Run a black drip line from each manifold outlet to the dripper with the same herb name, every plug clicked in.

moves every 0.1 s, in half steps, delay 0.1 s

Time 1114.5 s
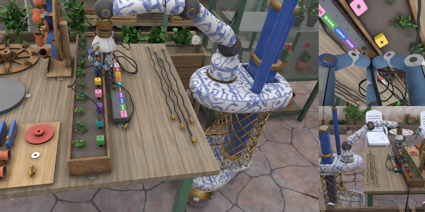C539 R456656500494600505439492579005t500488632i508505631m492505631e538592521

R478520507
R494506502
hold
R500498500501500502500
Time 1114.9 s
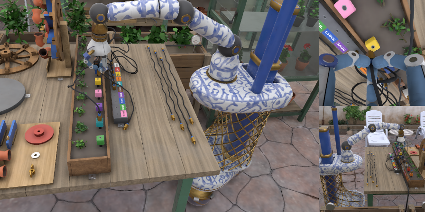C539 R451660501493600506438491578005t500488632i508505631m492505631e534598521

hold
hold
R498502501
R497506502
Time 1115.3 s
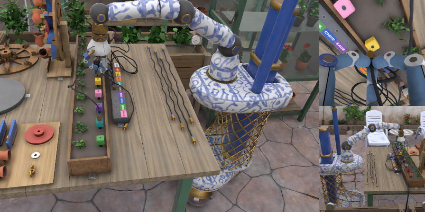C539 R451659501492600506438490578005t500488632i508505631m492505631e534598521

R494508502
R494506502503500500500
R497506502
R498508501
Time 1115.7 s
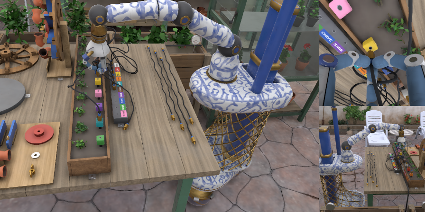C539 R450661502492599507438490578005t500488632i508505631m492505631e533599521

R498508501
R498508501
R498506501
R498504501
